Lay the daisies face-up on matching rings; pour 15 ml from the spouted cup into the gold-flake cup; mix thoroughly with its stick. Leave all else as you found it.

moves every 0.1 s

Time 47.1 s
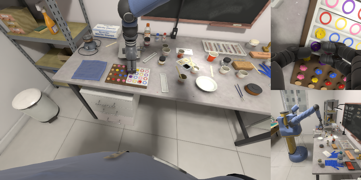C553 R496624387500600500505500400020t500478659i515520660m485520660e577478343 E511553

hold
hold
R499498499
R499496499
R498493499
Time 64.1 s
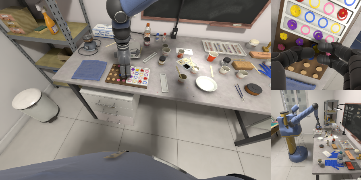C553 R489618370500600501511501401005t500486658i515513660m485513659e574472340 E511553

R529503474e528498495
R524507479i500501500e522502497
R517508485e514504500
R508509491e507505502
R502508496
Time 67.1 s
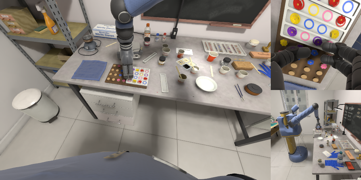C553 R489619374500600500510500400021t500478658i515521660m485521660e577473340 E511553

R472497534500502500500e471510509
R472501534501502500500e471513510
R473503532501502500500e471514510
R475505529501502500500e473515510
R480507524e477515509
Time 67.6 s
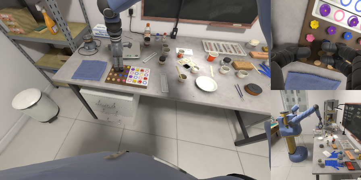C553 R475621392500600499506499400021t500478658i515521660m485521660e561479344 E511553

R485508517501501500500e483513507
R491508509
R496508504
R499506501
R500503500
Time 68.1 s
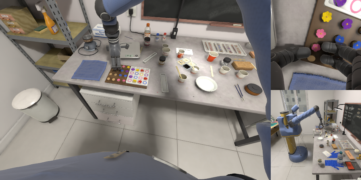C553 R472625396501600500505500400021t500478658i515521660m485521660e555484347 E511553

hold
hold
R499499499t500504500i500498500m500498500
Rt500506500i500495500m500495500
hold
Rt500504500i500495500m500495500
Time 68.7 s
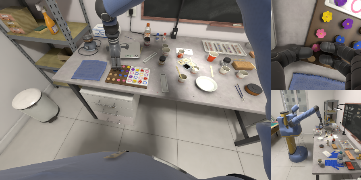C553 R472626396500600500505500400012t500483658i515517660m485517660e555484347 E511553

Rt500499500i500499500m500499500
Rt500501499i500499499m500499499
Ri500499499m500499499
hold
Rt500499501i500501501m500501501
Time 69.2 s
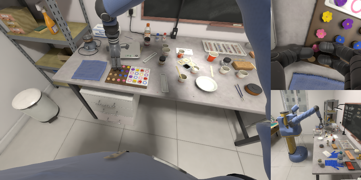C553 R472625396500600500505500400009t500484657i515515659m485515659e555484347 E511553

Rt500501500i500499500m500499500
R500498499
R500496499
R499493499t500501500m500499500
R502489497t500501500i500499500
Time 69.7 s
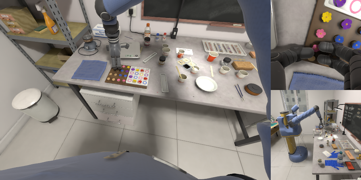C553 R472624396500600500505500400007t500485658i515515659m485514659e555483347 E511553

R508487494m500499500
R516488488t500501500i500499500
R524490481i500499500m500499500
R530493477e531488492
R531496476t500501500i500499500e532490492
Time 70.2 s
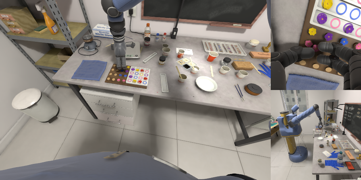C553 R482619388500600500505500400005t500486658i515514659m485513659e567477343 E511553

R529500477e530495494
R525505480e525499497
R517508486e516503500
R509510493e508507503
R502510497t500499500e502508504
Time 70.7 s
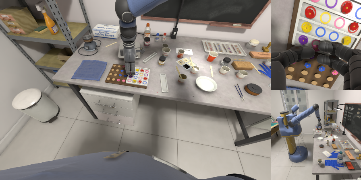C553 R494622380500600500505500400005t500486658i515514660m485513659e578476341 E511553

R499508498e499506504
R499504499500500500500
hold
hold
Rm500501501
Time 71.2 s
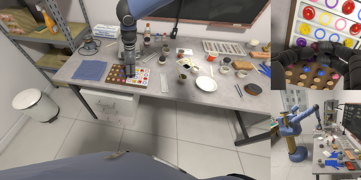C553 R494625379500600500505500400006t500485658i515513660m485513659e578477342 E511553

hold
hold
Ri500501500
Rt500497500i500503500m500503500
Rt500494501i500506501m500506500
Rt500493500i500507500m500507500
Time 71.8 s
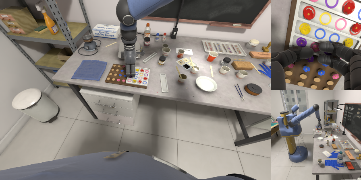C553 R494625379500600500505500400011t500482658i515516660m485516660e578477342 E511553

Rt500495500i500505500
Ri500503500
hold
hold
R499498499
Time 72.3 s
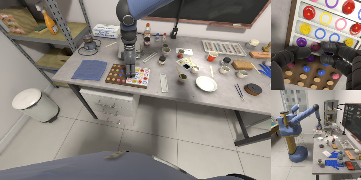C553 R494625379500600500505500400021t500478658i515521660m485521660e578477342 E511553

R499494499
R497490497
R491487493
R483488487500498500500
R472492478500497500500
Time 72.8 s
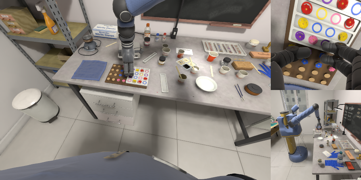C553 R491620376500600500506500400021t500478658i515521660m485521660e577475341 E511553

R464496472500497500500e474498502
R464501471500497499500e471500503
R470506476500497500500e475505505
R481511485
R491512493
